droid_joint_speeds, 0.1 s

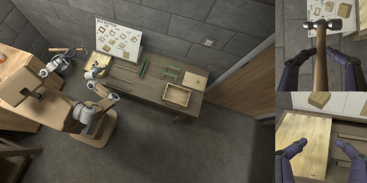R joints 38 14 -70 108 45 -83 110, 492 -77 131, 75 11 -65, 14 -99 0, 60, tips 0 -38 146, 0 38 146. L joints 4 26 -26 120 1 -22 24, 500 153 231, 90 -43 0, 0 0 -100, 15, tips 0 16 146, 0 -16 146. Torso joints 540. Base. Camera -16 -629 1385, 29 12 -95, 35 -94 -1

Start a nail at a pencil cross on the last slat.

[0.12, -0.03, -0.09, 0.03, 0.30, -0.10, -0.22, 0.53, 0.000, 0.000, 0.000, 0.000, 0.000, 0.000, 0.01, -0.07, 0.11, 0.08, -0.12, -0.11, 0.00, 0.99, 0.000, 0.000, 0.000, 0.000, 0.000, 0.000, -0.095, 0.000, 0.000, 0.00]
